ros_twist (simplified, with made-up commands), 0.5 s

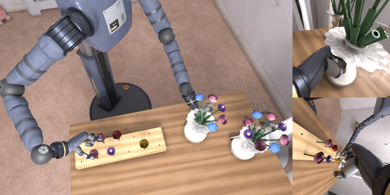R 300 -453 201, 69 22 -69, -30 95 0, 46, tips 14 5 124, 15 88 125, 7 43 75, -10 40 66, -21 39 59. L 632 -57 42, 23 -73 -64, -95 -31 0, 9, tips 14 -28 124, 16 -60 125, 7 -46 62, -10 -43 56, -22 -42 51. Base. Camera 641 -549 1095, -28 42 -86, 84 55 -1

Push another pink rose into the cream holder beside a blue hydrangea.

right_twist: {linear: {x: -0.036, y: -0.032, z: -0.002}, angular: {x: -0.02, y: 0.04, z: -0.08}}
right_gripper: {position: 0.046}
right_thumb: {thumb_x: 0.000, thumb_y: 0.000, thumb_z: 0.000}
right_index: {index_x: 0.000, index_y: 0.000, index_z: 0.000}
right_middle: {middle_x: 0.000, middle_y: 0.000, middle_z: 0.000}
right_ring: {ring_x: 0.000, ring_y: 0.000, ring_z: 0.000}
right_little: {little_x: 0.000, little_y: 0.000, little_z: 0.000}
left_twist: {linear: {x: 0.000, y: 0.000, z: 0.000}, angular: {x: 0.00, y: 0.00, z: 0.00}}
left_gripper: {position: 0.000}
left_thumb: {thumb_x: 0.000, thumb_y: 0.000, thumb_z: 0.000}
left_index: {index_x: 0.000, index_y: 0.000, index_z: 0.000}
left_middle: {middle_x: 0.000, middle_y: 0.000, middle_z: 0.000}
left_ring: {ring_x: 0.000, ring_y: 0.000, ring_z: 0.000}
left_little: {little_x: 0.000, little_y: 0.000, little_z: 0.000}
cmd_vel: {linear: {x: 0.000, y: 0.000}, angular: {z: 0.000}}
